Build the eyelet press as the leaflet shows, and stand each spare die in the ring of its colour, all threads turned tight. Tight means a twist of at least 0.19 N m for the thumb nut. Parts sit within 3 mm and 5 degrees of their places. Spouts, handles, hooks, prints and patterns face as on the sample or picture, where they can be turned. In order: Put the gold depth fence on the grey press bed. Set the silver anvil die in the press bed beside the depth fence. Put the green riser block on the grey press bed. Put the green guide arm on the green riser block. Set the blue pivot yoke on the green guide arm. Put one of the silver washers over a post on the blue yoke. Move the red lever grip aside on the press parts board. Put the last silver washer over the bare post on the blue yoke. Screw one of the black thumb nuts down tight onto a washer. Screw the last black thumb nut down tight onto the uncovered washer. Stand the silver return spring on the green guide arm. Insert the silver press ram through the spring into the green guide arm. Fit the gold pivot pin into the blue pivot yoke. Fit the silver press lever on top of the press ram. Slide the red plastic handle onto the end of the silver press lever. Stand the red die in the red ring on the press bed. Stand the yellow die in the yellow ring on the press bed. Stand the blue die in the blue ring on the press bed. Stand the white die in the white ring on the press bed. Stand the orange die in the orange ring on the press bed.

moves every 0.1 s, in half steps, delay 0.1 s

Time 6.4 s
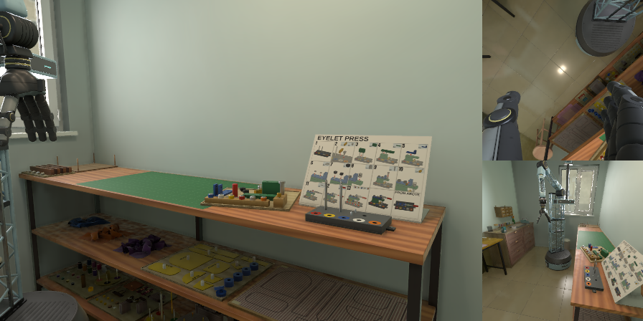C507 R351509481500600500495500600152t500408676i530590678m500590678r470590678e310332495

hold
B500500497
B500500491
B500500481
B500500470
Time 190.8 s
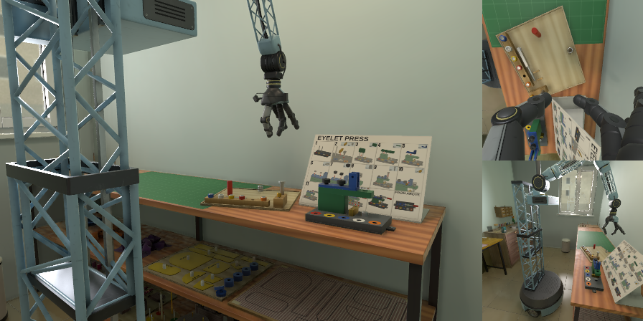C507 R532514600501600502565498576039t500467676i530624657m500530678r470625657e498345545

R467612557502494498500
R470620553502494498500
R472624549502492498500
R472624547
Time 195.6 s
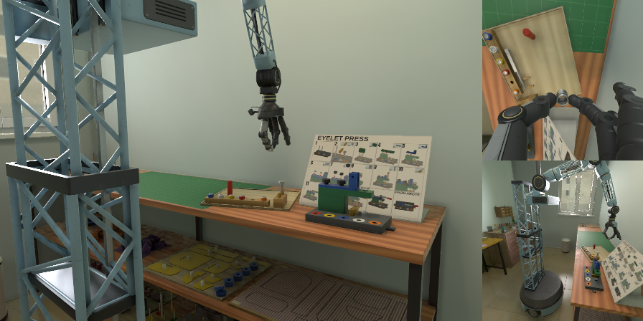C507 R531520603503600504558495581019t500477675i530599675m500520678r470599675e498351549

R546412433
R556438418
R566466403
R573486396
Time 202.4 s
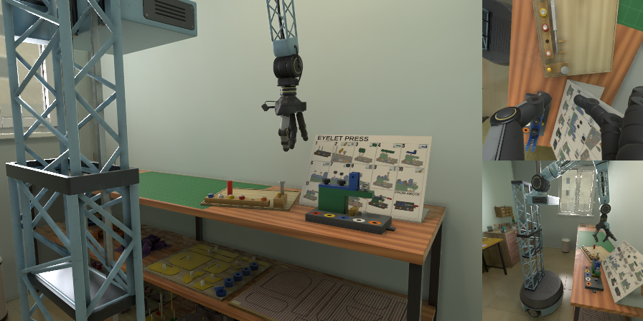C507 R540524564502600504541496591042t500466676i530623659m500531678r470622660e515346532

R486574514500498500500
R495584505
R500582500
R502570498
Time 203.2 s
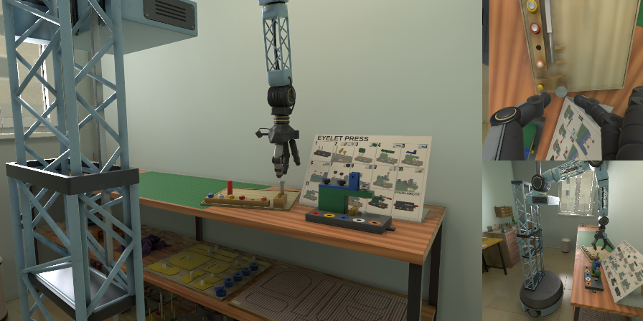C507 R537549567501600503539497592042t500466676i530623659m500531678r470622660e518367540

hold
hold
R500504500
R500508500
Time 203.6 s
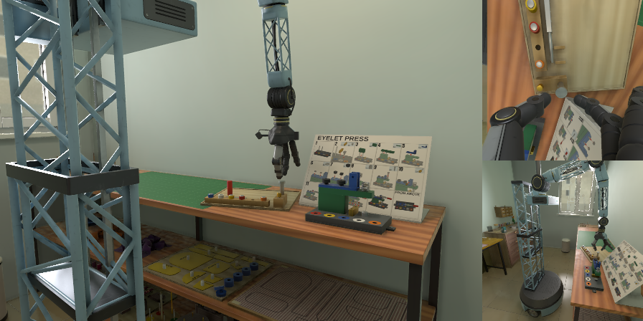C507 R537549567501600503539496592042t500466676i530623659m500531678r470622660e518368540

R500516498
R500524498
R498528498
R498524500
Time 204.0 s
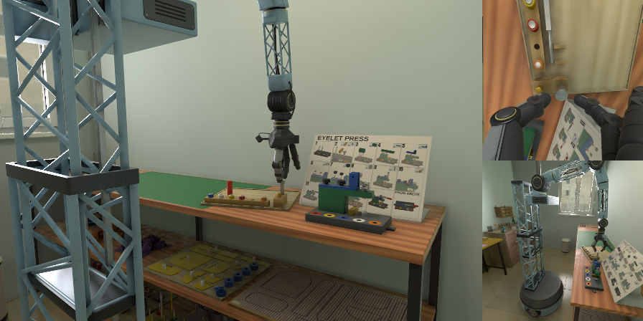C507 R537553566501600503539496592042t500466676i530623659m500531678r470622660e519371541

R500516500
R500510500t500502500i500502498m500498500r500503497
R500506500t500505500m500494500
R500504500
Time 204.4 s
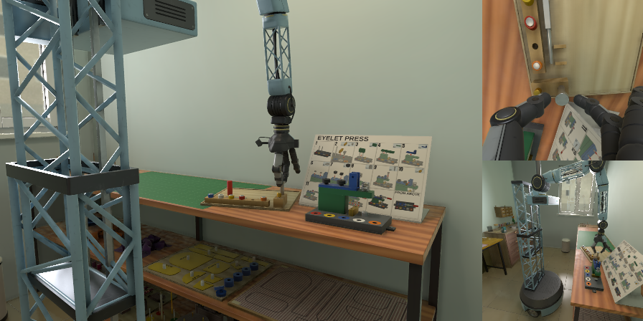C507 R537556567501600503539496592040t500467676i530623659m500531678r470621660e519374541

Rt500505500m500494500
R500502498t500505500m500494500
Rt500505500m500494500
R500502500t500505500m500494500
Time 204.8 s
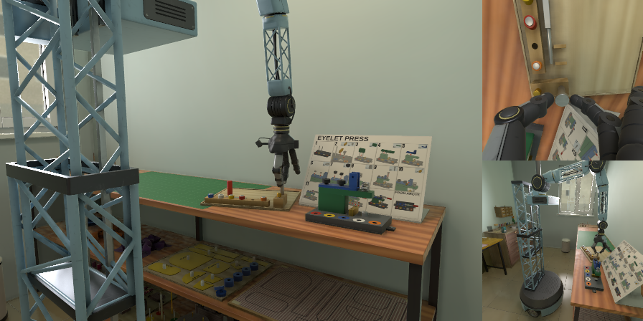C507 R537557566501600503539496592025t500473676i530622659m500522678r470621661e520375542

Rt500505500m500494500
Rt500503499i500502498m500494498
Rt500507497i500499500m500486494r500501499
Rt500513495i500495504m500479490r500497503
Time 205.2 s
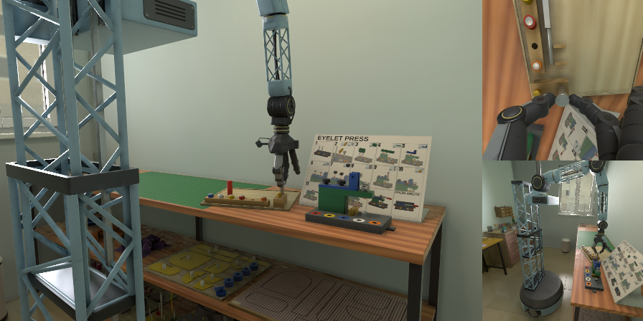C507 R537557566501600504539496592022t500475676i530621660m500520679r470621661e520375542

Rt500514495i500493506m500478491r500493505
R500490500t500515495i500494505r500492506
R500478500i500495503r500492506
R500458500i500496503r500492505
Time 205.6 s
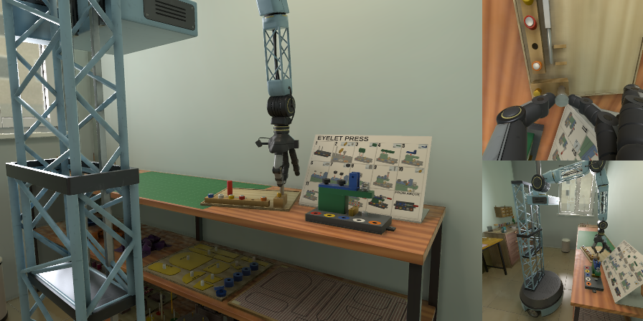C507 R537555567501600504539496592020t500476676i530611668m500519678r470612667e519374541

R500438500i500498501r500494504
R500420500
R500408498m500478491r500495502
R502402496i500497502r500496502
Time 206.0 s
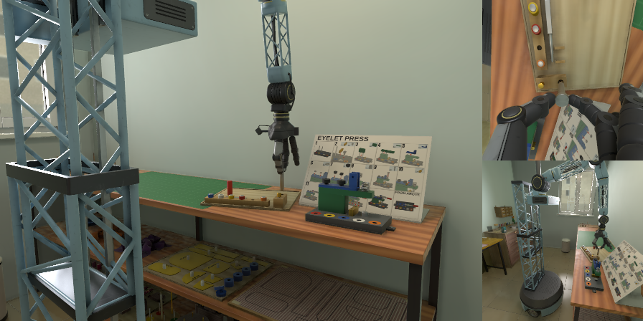C507 R537540566502600504539496592020t500476676i530608670m500519678r470605672e517359538

R507404493i500495503r500496502
R521416478r500495503
R539434460
R562454437i500498501
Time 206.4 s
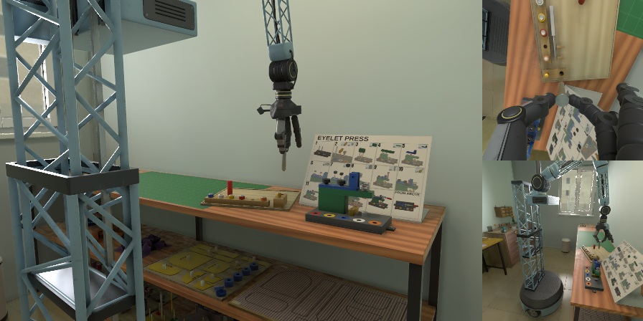C507 R541522562502600504539496592020t500476676i530603673m500519678r470599675e516344529

R578470421
R585480411i500498501
R587484410500502500500
R587484408i500498501r500500499
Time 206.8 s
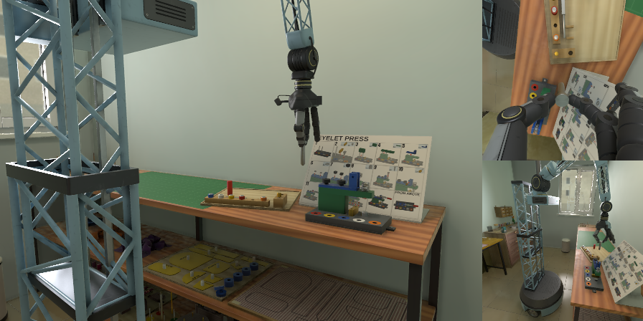C507 R556518547502600504539496592020t500476676i530602673m500519678r470598676e523341516

R589484408
R589484408i500498501r500499500
R587484408i500498501r500497501
R585486409
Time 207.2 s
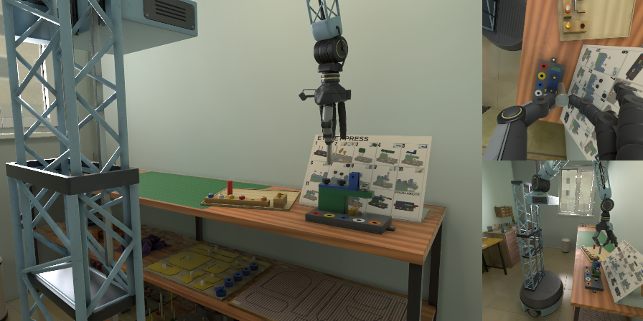C507 R575515528502600504540496592020t500476676i530600674m500519678r470597675e533340497

R583488413
R571504426
R557520442
R536538464
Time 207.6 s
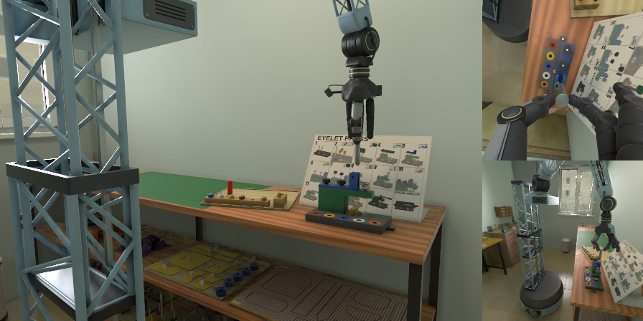C507 R591514511501600504540496592020t500476676i530599675m500519678r470595676e540343480

R518546482
R505540495
R500528500
hold
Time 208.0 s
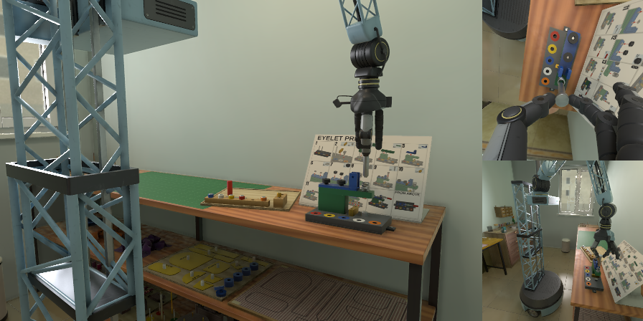C507 R595523507501600504540496592020t500476676i530599675m500519678r470595676e546352477

hold
R500498500
hold
hold
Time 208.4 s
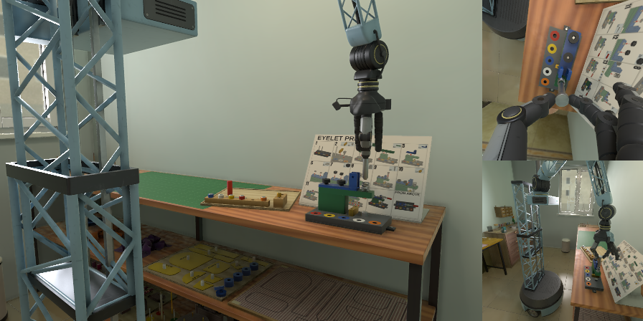C507 R595524507502600504540496592020t500476676i530599675m500519678r470595676e546352477

hold
hold
R500500500498500498500
R500502500496502496500
R500504502497500494500
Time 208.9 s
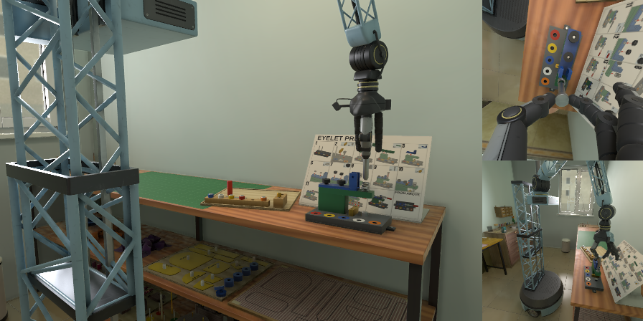C507 R595524507503600503541496591020t500476676i530599675m500519678r470595676e545352480

R498504502
R498508500
R500510500
R502510500
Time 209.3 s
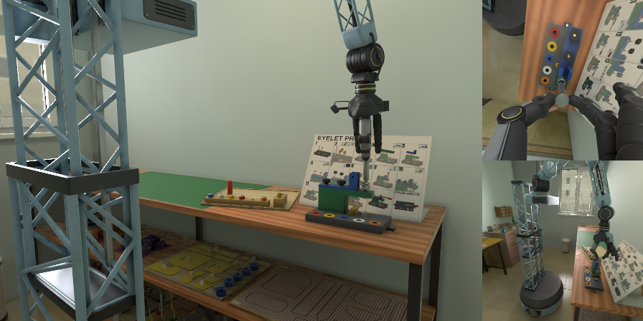C507 R595526507505600502540496592020t500476676i530599675m500519678r470595676e545353482

R500508502
R498510500
R498510500
R500510500
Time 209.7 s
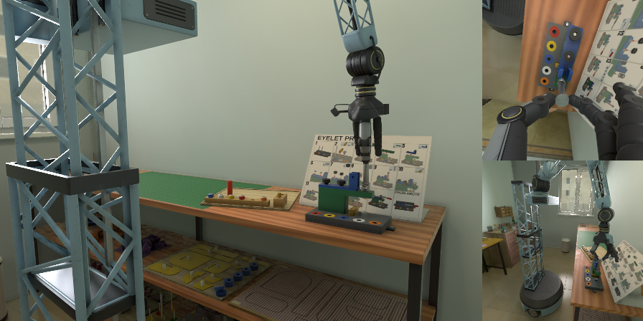C507 R595528507505600502540496592020t500476676i530599675m500519678r470595676e546355482

R500510500
R498510500
R500510500
R500508500
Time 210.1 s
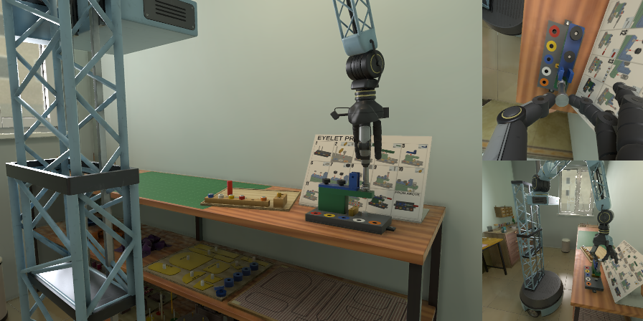C507 R594531507505600502540496592020t500476676i530599675m500519678r470595676e547357483

R500508500
R500510500
R500510500
R500510500
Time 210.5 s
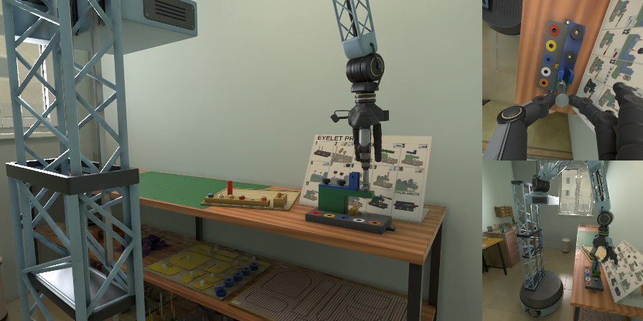C507 R595533507505600502540496592020t500476676i530599675m500519678r470595676e547359483

R500508500
hold
hold
hold
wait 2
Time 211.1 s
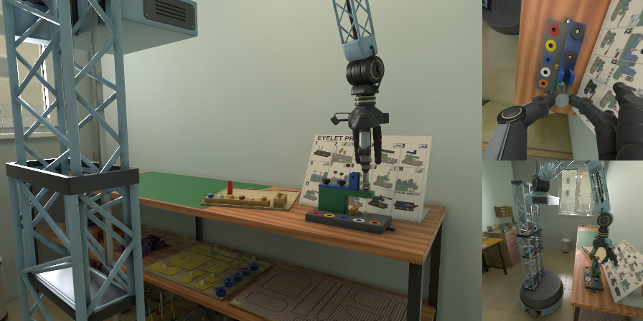C507 R595535507505600502540496592020t500476676i530599675m500519678r470595676e548360483

R500506500
R500518500
R500534500
R498544500
R498540500
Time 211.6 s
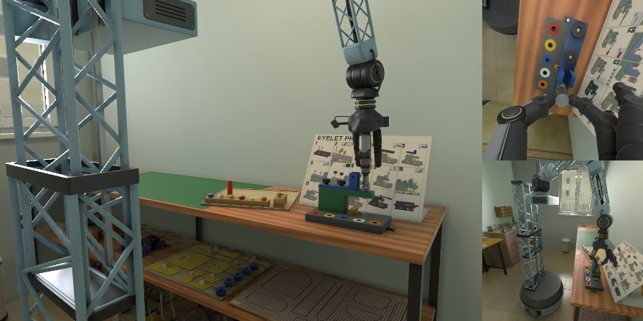C507 R595540507505600502540496592020t500476676i530599675m500519678r470595676e550366484

R498530500
R500518500
R500508500
R500502500
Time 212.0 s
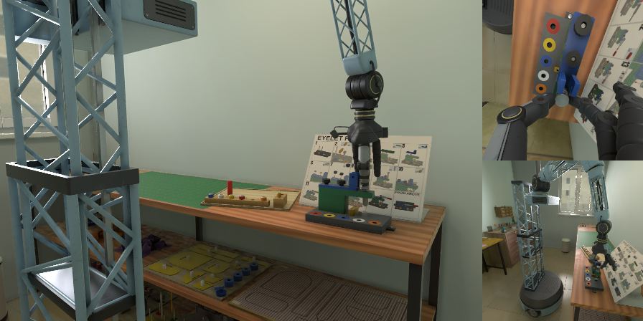C507 R595546507505600502540496592020t500476676i530599675m500519678r470595676e551370485

hold
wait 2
Rt500507497m500489496
Rt500499500m500499500
Rm500501500
